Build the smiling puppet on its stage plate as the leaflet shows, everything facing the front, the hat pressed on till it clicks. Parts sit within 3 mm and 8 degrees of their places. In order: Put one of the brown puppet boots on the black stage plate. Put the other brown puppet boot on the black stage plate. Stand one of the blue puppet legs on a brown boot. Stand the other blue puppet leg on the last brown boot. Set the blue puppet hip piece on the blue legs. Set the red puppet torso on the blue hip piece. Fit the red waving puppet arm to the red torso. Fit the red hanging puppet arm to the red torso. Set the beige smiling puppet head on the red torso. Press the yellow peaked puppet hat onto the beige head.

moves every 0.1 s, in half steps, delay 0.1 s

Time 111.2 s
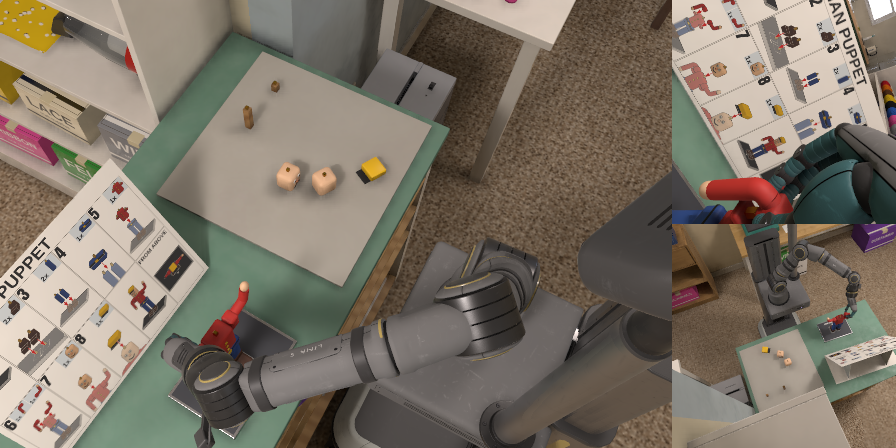C563 R456748322513596527412499547017t513523605i518552605m504554606e549682319

R499508503495494503500t500504499i500498500
R501512502
R501514502
R500516500t500503499
R498516501i500498499
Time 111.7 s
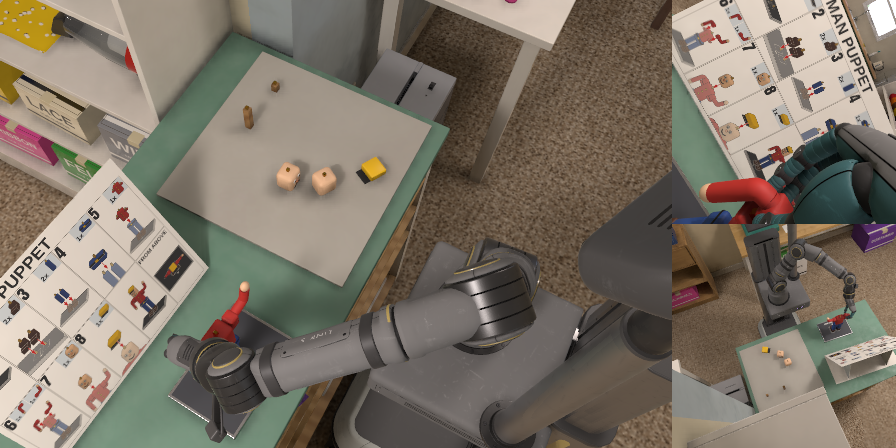C563 R456750322510597524410498543017t513523605i518553606m504554606e550681319

R499516503i500499499m500498499
Ri500498499
Rt501506499
R499502503t501510498i499495499m500497499
Rt501512497i499494498m500496498
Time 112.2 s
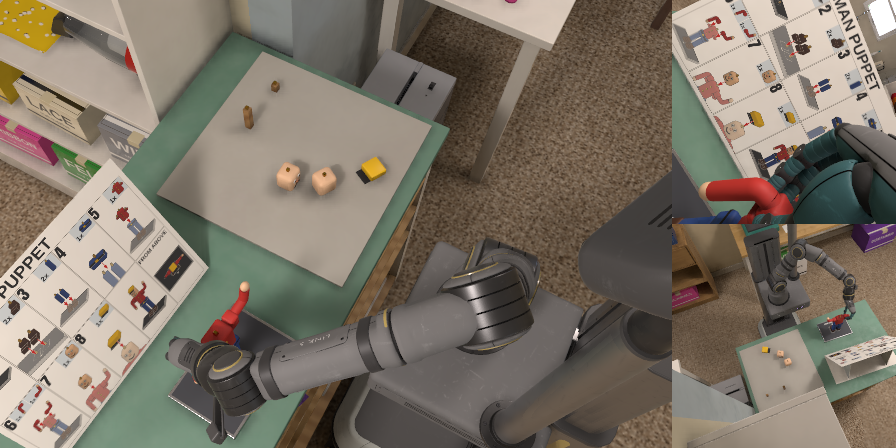C563 R456753322510597524410499543017t513523604i518552605m504554605e549682319

hold
Rt501509498
Rt500506498i500496499m500497499
Rt500502500i500499500m500499500
Rt500499500i500501500m500501500
Rt500499500i500502500m500502500
Rt500499500i500502500m500502500
Rt500498500i500503500m500503500
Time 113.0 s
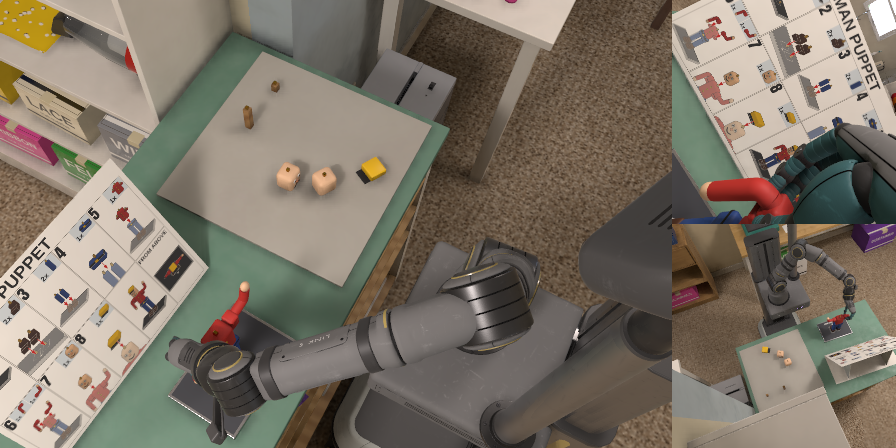C563 R456753322510597524410499543020t512522605i518554605m503555605e549682319

Rt500495500i500507500m500506500
Rt500489500i500512500m500511500
Rt500485500i500516500m500515500
Rt500486500i500515500m500514500
hold
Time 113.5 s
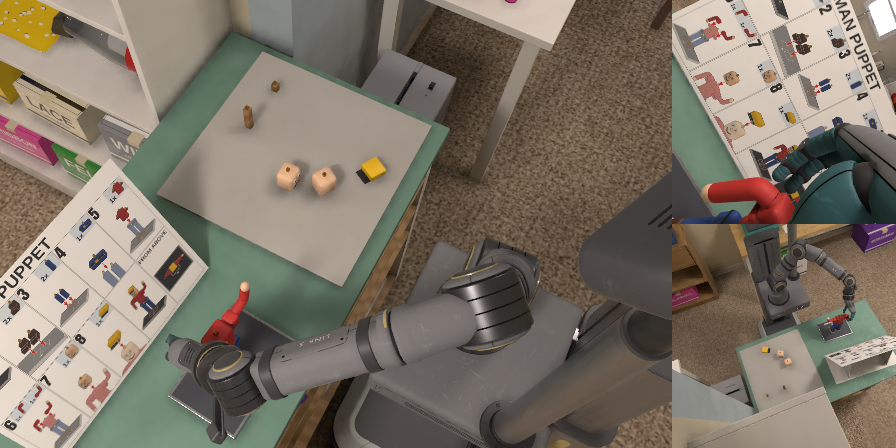C563 R456753322510597524410499543052t512507605i518572606m503572605e549682319

hold
hold
hold
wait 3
Re493492519
Re488488534
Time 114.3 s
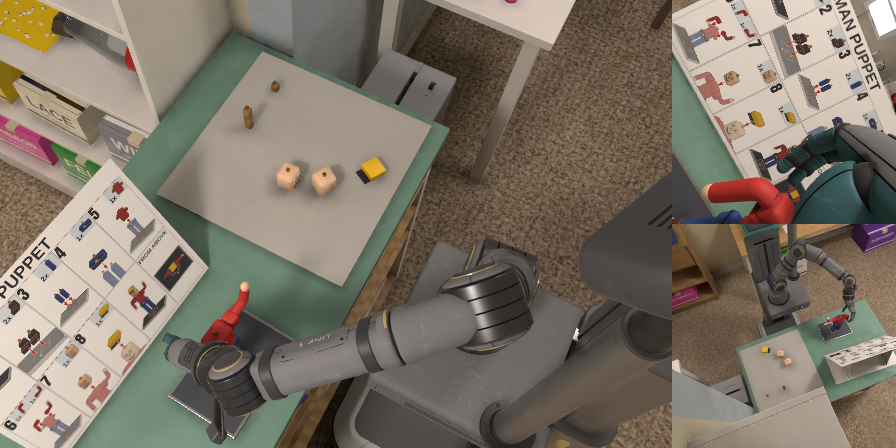C563 R456753322510597524410499543058t512504605i518575605m503575605e549682319

Re483486544
Re483488544
Re483490541
Re482492540
R501498502
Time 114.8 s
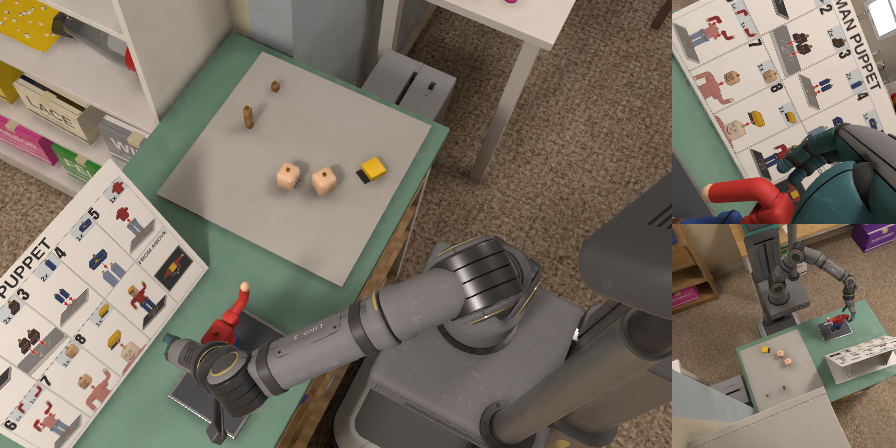C563 R456753322510596524410499543058t512504605i518575605m503575605e545679327

hold
hold
hold
hold
R500472504496500505500
R502442503491502513500
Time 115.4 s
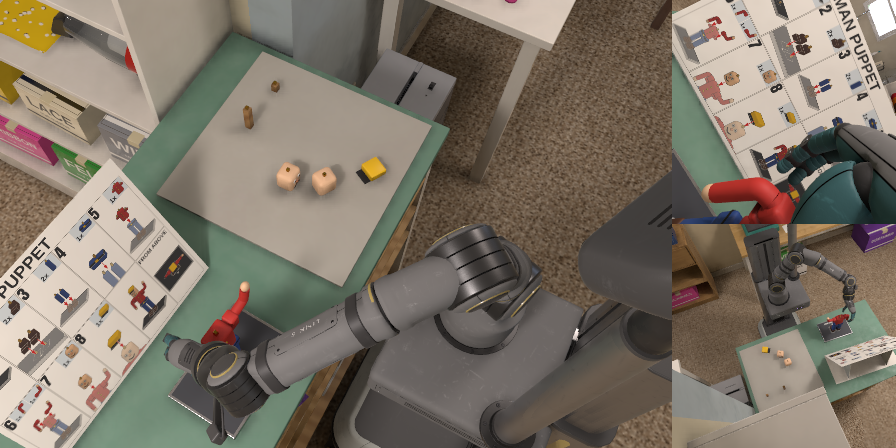C563 R456753322510597524410498543058t512504605i518575605m503575605e545679329

R504402507483510522500
R505376508475520528500
R508366516465532531500
R512372523457544529500
R519396542453554523500
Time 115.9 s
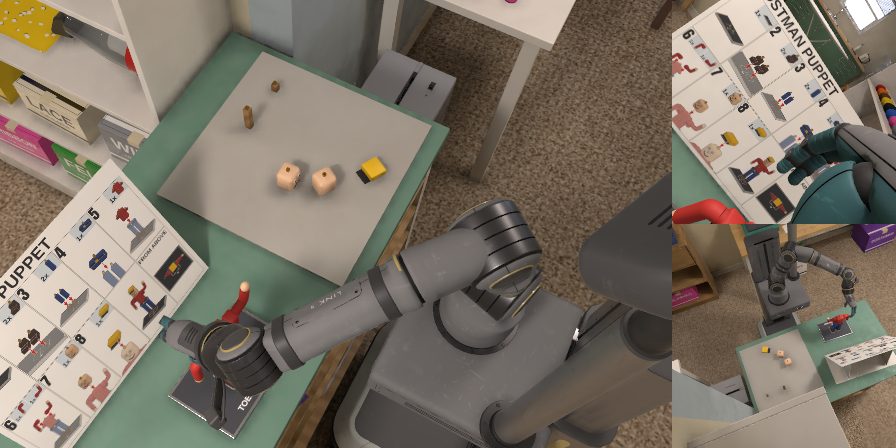C563 R457730323494600506418492557058t512504605i518575605m503575605e554674338

R528426560453562515500
R536466576457566506500
R540500586460570497500
R542526589463572490500
R541538588465572486500
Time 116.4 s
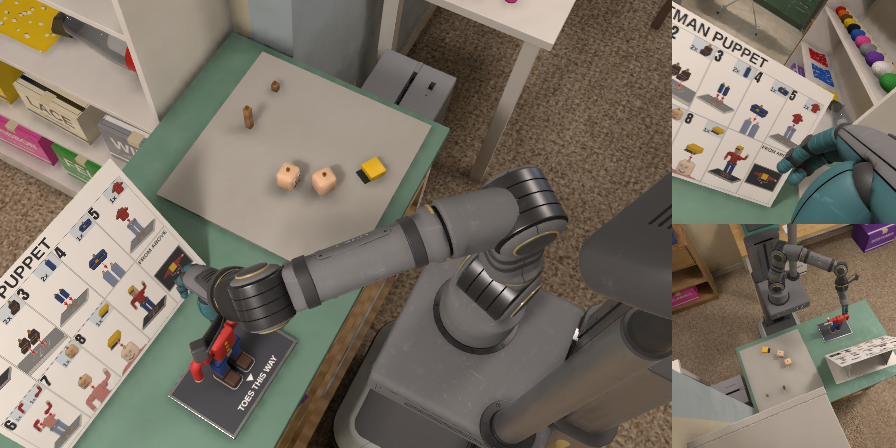C563 R462723334487598483447508584058t512504605i518575605m503575605e560671345

R540544586468572483500
R540546586468574483500
R541546583470574483500
R540546581472574482500
R538546580473574484500
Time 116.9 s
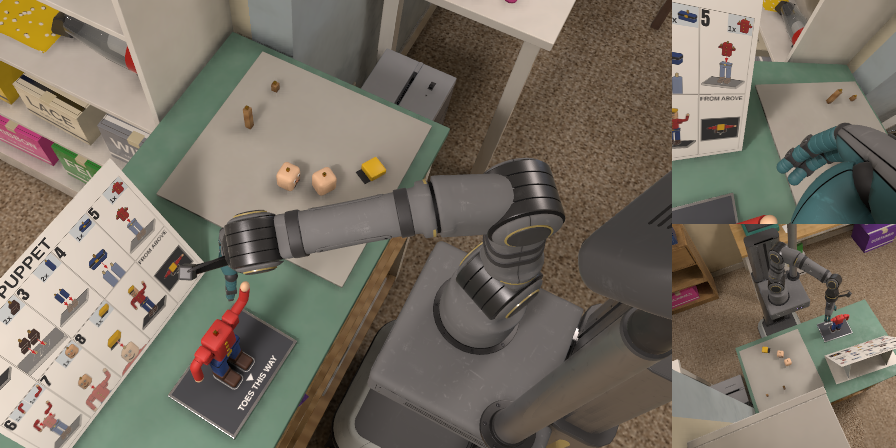C563 R470731350485594468495531595058t512504605i518575605m503575605e559672347

R539546577473574484500
R539544577475576483500
R539542577474576481500
R538542575476576480500
R537542574477576482500
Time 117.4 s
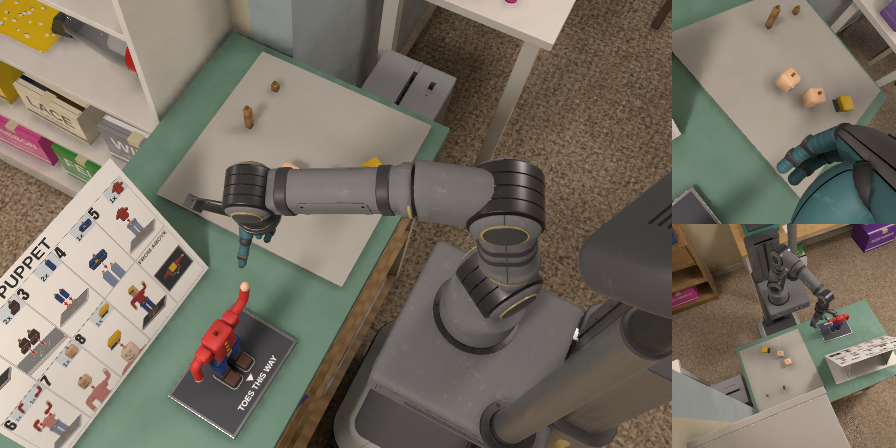C563 R477740365477589461546545577058t512504605i518575605m503575605e553673347

R537542574477574482500
R536542572477574482500
R536542572474574481500
R536542572474576481500
R536540572474576481500
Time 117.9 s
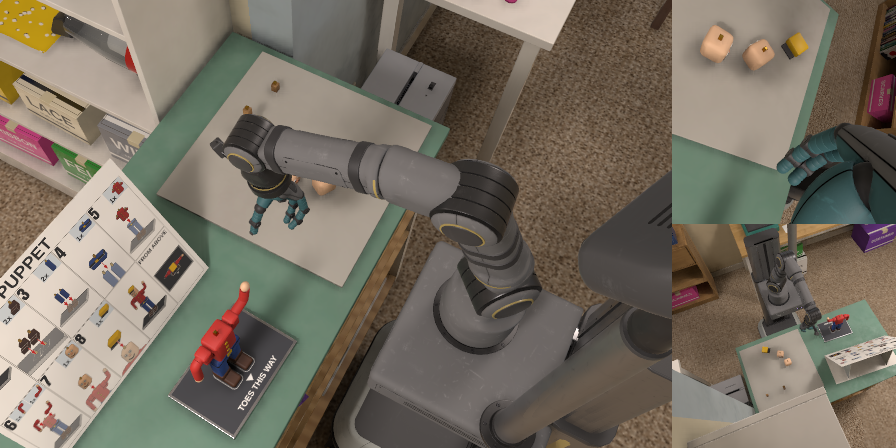C563 R484748379469586461581546536058t512504605i518575605m503575605e543676349

R536540572474574481500
R538542571473574479500
R538542571473574479500
R539542573471574480500
R537542574471572480500
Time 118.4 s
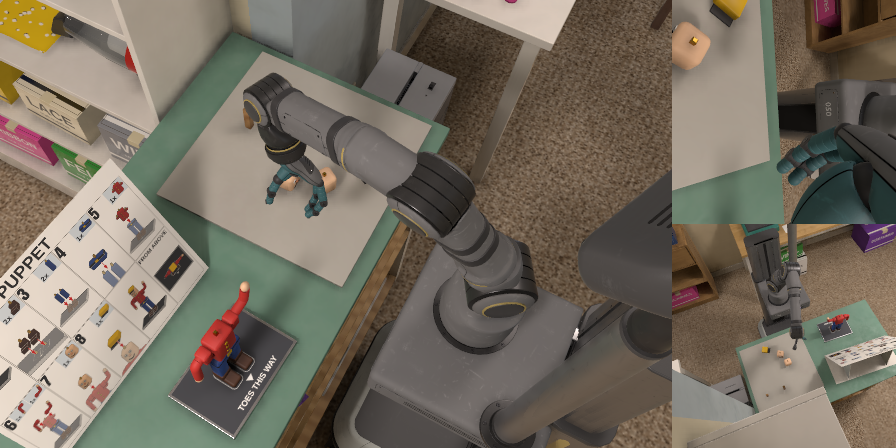C563 R490757393461585464592535482058t512504605i518575605m503575605e532683357

R538544575469572481500
R538546575469572481500
R543548579468570483500
R545550583469568484500
R544554585474560488500
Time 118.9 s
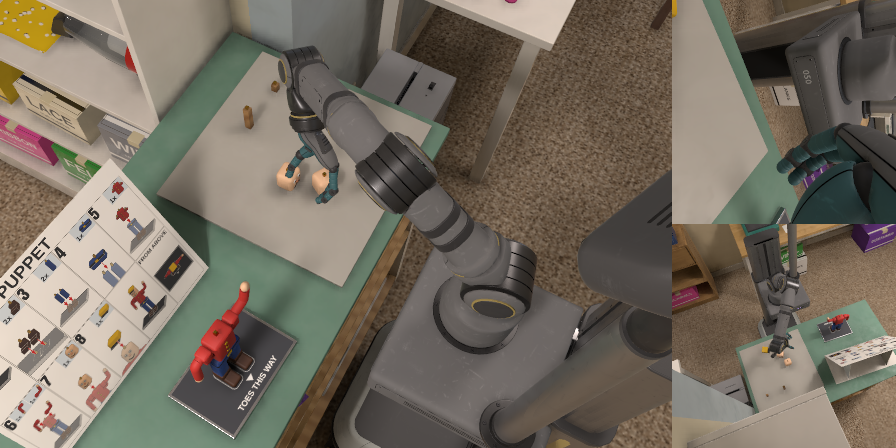C563 R497765408455583467575514435058t512504605i518575605m503575605e525695373

R541556580479550492500
R535558567484536493500e513556577
R529554553490524495500e515548561
R519540533493514497500
hold
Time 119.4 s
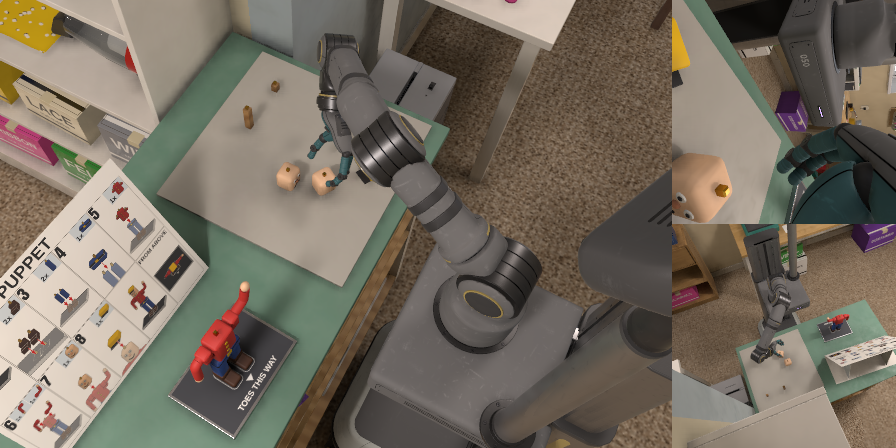C563 R504776422451582469554500416058t512504605i518575605m503575605e526706388

hold
hold
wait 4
R499498498
hold
hold
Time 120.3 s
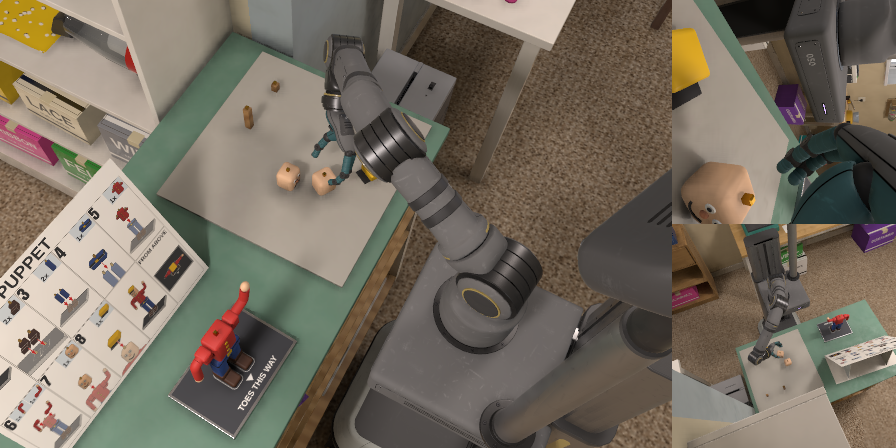C563 R505778423451581470552500414058t512504605i518575605m503575605e527706389

hold
R502516499502500499500
R502532499
R502544499
R501546502
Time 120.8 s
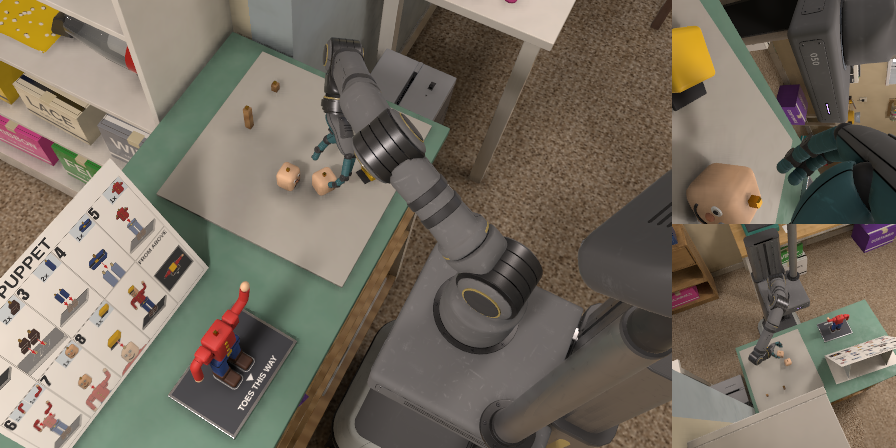C563 R505782423451582470552500414058t512504605i518575605m503575605e526708389

R501540502
R501532502
R501520502
hold
R500504500
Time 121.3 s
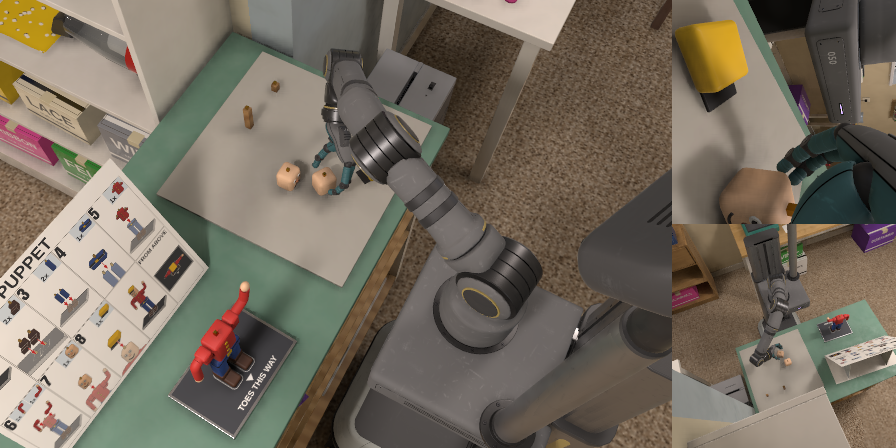C563 R505788423451582470552500415058t512504605i518575605m503575605e526711391

hold
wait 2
Rt500502500i500498500m500497500
Rt500508500i500492500m500492500
Rt500512500i500488500m500488500
Rt500511500i500488500m500489500
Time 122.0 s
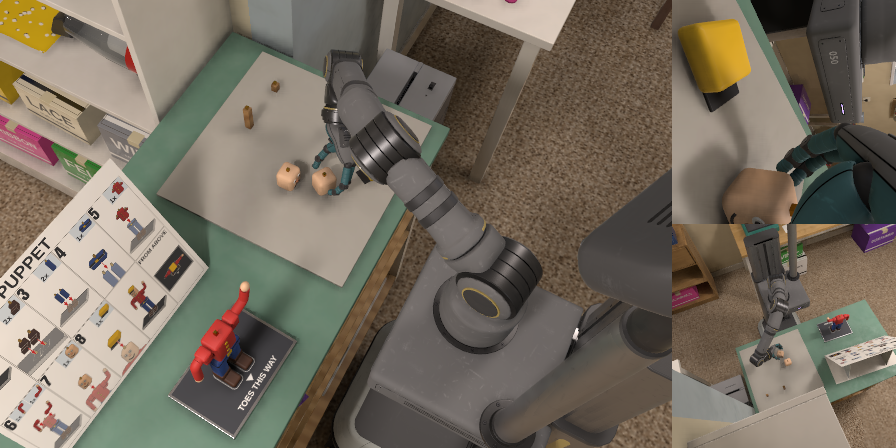C563 R505788423451582470552500414050t512508605i518571605m503570605e525711391

Rt501505500i500497500m500498500
Rt502518496i499489497m500494498
Rt503533489i499480494m500489497
Rt504540482i499473490m500485495
R500494500t503536485i500475492
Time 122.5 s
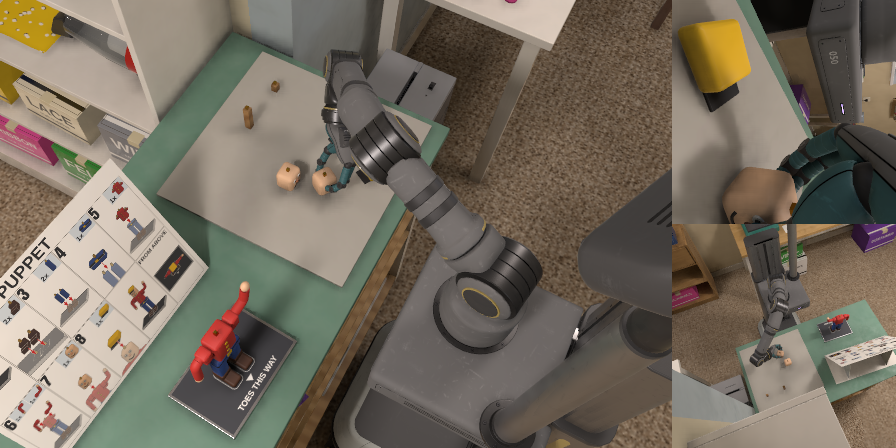C563 R505788423451582470552500414032t513518604i517562605m503563605e525711391

R497474492503496501500t503534486m501486496
R492450479507492503500t502528490i500479495m501488497
R478426455511476507500t501522494i498484497m501491498
R467414433515460509500t501516496i498489498m500493499
R460416421519444512500t500511498i499492499m500495499
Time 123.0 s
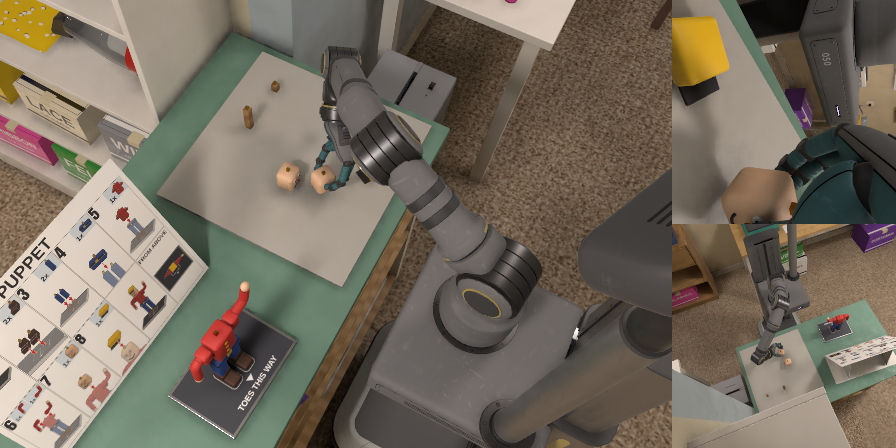C563 R503780419451582470557505418032t513517604i518562605m504563605e525702383

R460422421523434514500t500508499i500494499m500496499
R463430426524428516500t500506499i500496499
R463436431524426516500t500505499i500497499m500497499
R466440434522424517500t500504499
R467442436522424517500t501507499i499496500
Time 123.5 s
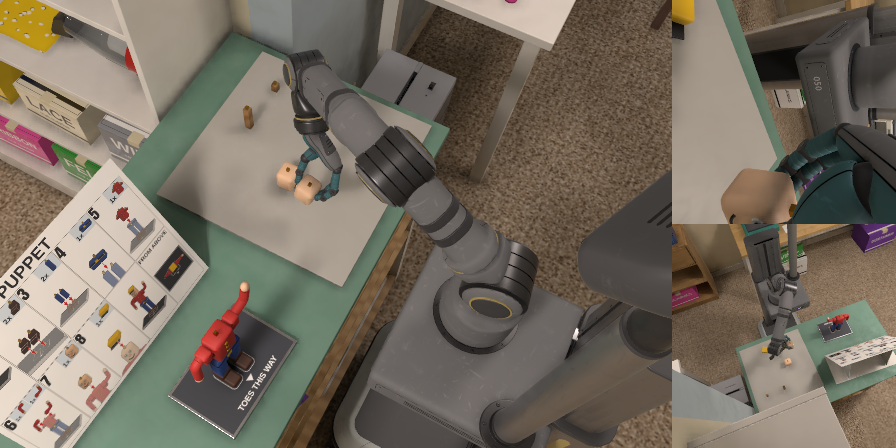C563 R496766404458583463586523453034t512515605i518562605m504562605e528689367

R468442438521424515500t501513498i499493499m500496499
R466444439521424515500t502520495i499488497m500493498
R466444439521422515500t502523494i500486496m500492498
R465444437521422515500t502521495i500487497
R467444436519422514500t501519495i500488497
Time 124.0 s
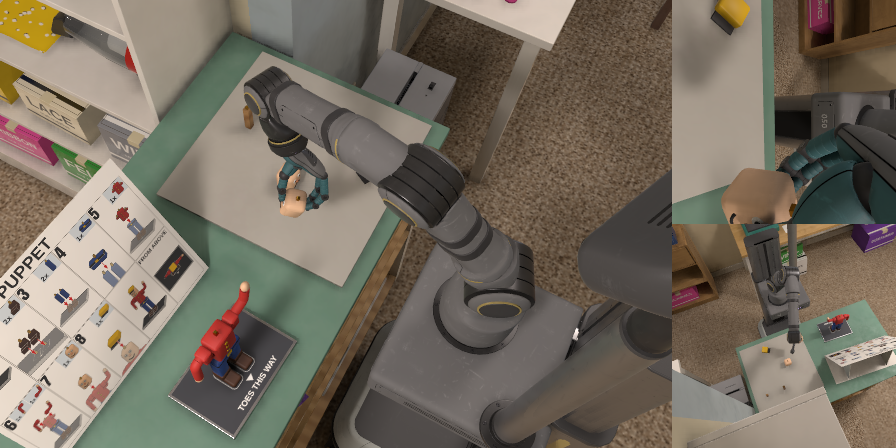C563 R489754390472585456592537512033t513517604i518561605m504562605e535681356

R467442436519424514500t501517496i500489498m500493498
R465442437519424514500t501515497i500491498m500494499
R465442437520424513500t501514498
R467442436520422513500t501512498i499492499m500495499
R466442434519422512500i499493499
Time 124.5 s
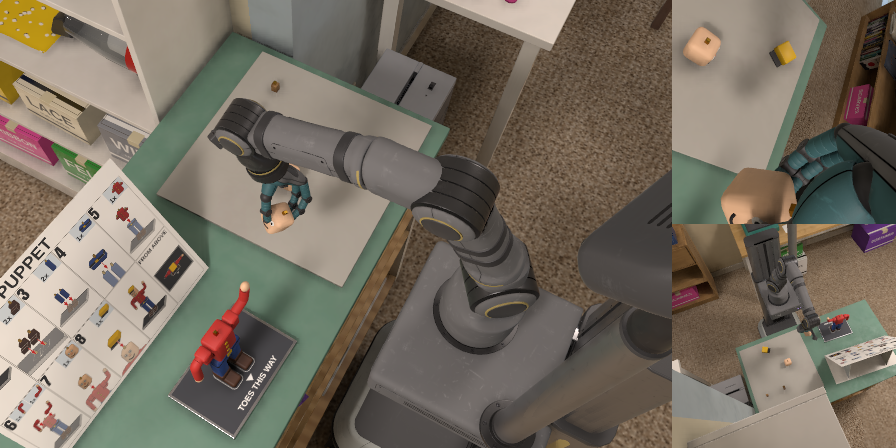C563 R484744378485589456573540556033t513516605i518561605m504562605e544676349

R466442434521422511500t500511498i499494499m500496499
R465440433521424511500t500509498i500495499
R465440433523424509500t500508499m500497499
R465438430523424509500t500507499i500496499
R465438430524424508500t500511498i500494499m500496499
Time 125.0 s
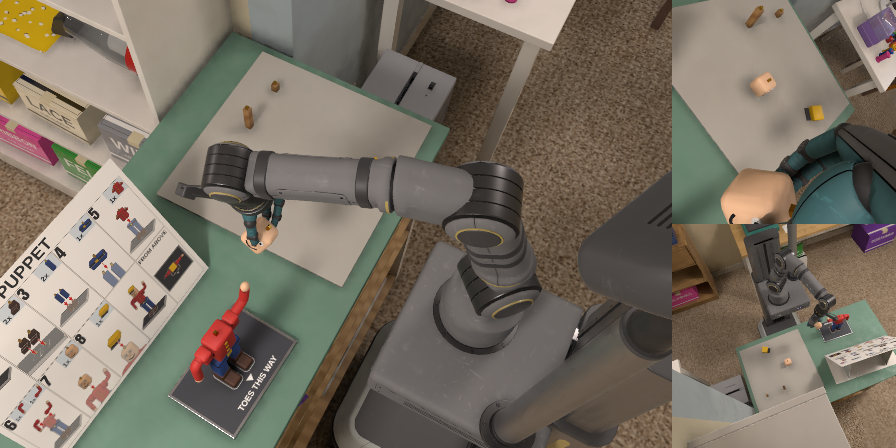C563 R478733365500594466530533590034t513515605i518562605m504562605e551674346

R464438428523424507500t501514498i500492499m500495499
R465436425525424506500t501516497i500491499m500494499
R463436422526424507500i500491498
R463434419529424508500t501514497i500492498
R462434417530426507500t500510498i500494498m500495498
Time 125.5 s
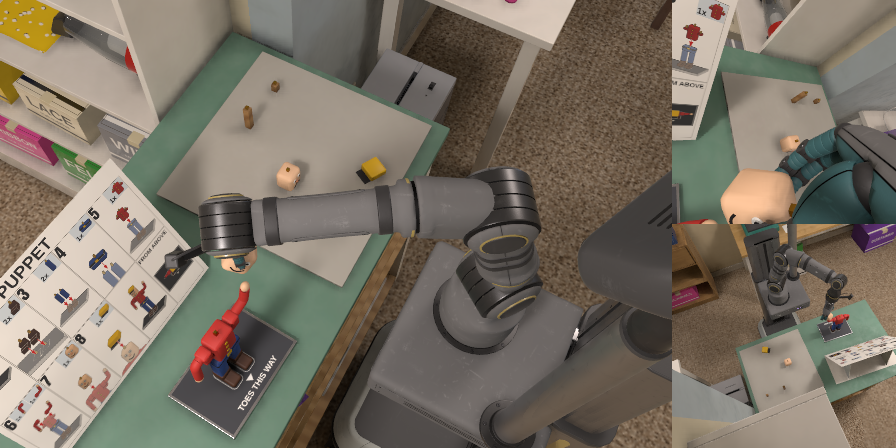C563 R471720351508598485479517596033t513516605i518562605m504562606e554673344

R461436416534428505500t500508499i500496499m500496499
R460448414536428501500t500507499m500497499
R462482417540432492500t501511498i499494499m500496499
R467520429542438481500t501515497i499492499m500495499
R474562448545448470500t501516497i499491499
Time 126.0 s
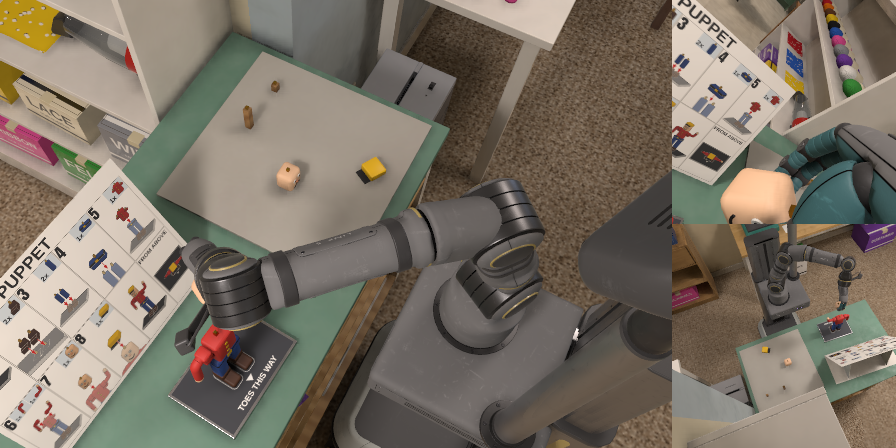C563 R464711335509599513435496576034t513515605i518562605m504562605e551674339

R483590466545456462500e461524454
R488606481539466461500t501514497m500494498
R494608490533476463500t500512498i500493499m500495499
R496598498523486469500t500509499i500494499
R498584501516492476500t500508499i500495499m500496499
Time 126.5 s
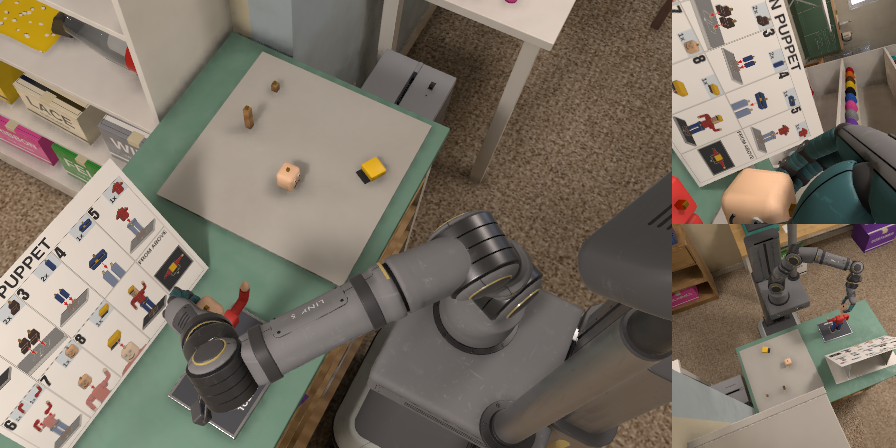C563 R461729330524587543417496555033t513516605i518562606m503562606e543680330

R499556503509496485500t500507499i500496499m500497499
Rt500506499i500497499
hold
Rt500508499i500496499
R501500502t500512498i500494499m500496499
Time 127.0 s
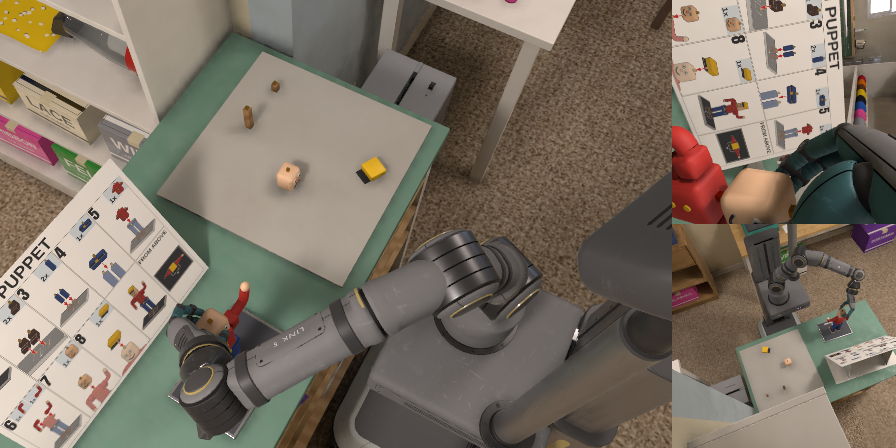C563 R461737330530582549415500553034t512515605i518562605m503562605e540682328

Rt501516496i500491498m500494498
Rt501517496
R499502503502500499500t501516497
R499506506503500498500t501515497
R499510506
